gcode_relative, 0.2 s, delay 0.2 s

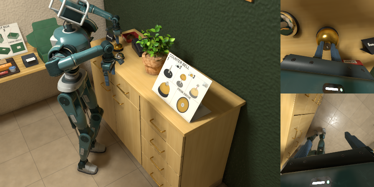R 399 -319 281, 0 0 -100, 0 -100 0, 110. L 194 521 77, 0 -1 -100, -46 89 -1, 24. Base. Camera 877 -1624 1223, -18 77 -61, 98 20 -3

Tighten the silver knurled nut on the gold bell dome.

T2 G91 G1 X0.0 Y0.0 Z0.0 A-0.1 B0.1 C-0.3 S0.0
